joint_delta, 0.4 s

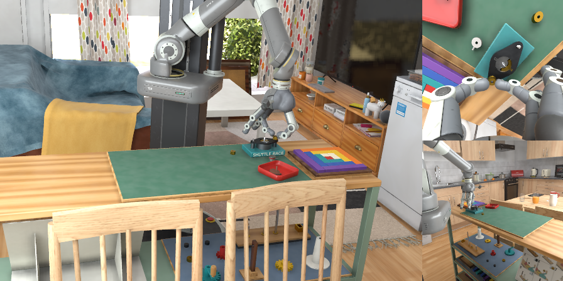R joints -108 42 -54 107 27 62 129, 267 511 908, 0 0 -100, -38 -93 0, 10, tips 0 -19 158, 30 106 171, 0 15 160, -30 108 170. Torso joints 743. Base. Camera 1933 750 1494, -90 -26 -35, -29 95 6

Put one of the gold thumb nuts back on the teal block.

R586442625499406443260504t500498500i500500500m500502500r500500500 B500500500
